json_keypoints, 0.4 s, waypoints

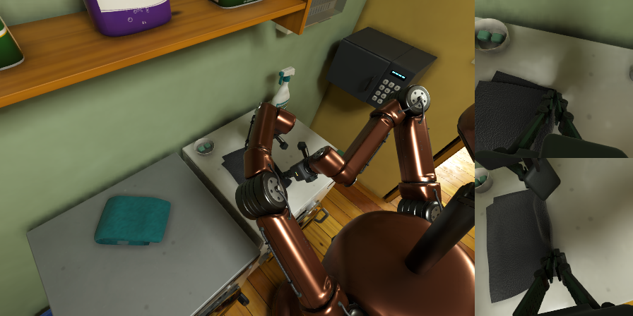R 564 -60 40, 43 -5 -90, -10 -100 0, 4. L 773 -77 39, 44 -4 -90, -10 -100 0, 6. Camera 330 475 842, 42 -43 -80, -65 -76 7
{"right": {"points": [512.2, -54.3, 148.0, 565.4, -47.7, 40.0, 563.0, -72.0, 40.1]}, "left": {"points": [720.5, -71.9, 146.4, 771.7, -89.8, 38.5, 774.2, -64.0, 38.6]}}

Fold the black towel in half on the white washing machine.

{"right": {"points": [512.7, -53.0, 147.3, 565.7, -49.0, 39.3, 563.7, -68.9, 39.4]}, "left": {"points": [721.9, -62.5, 144.3, 771.9, -92.6, 36.5, 776.7, -42.7, 36.5]}}
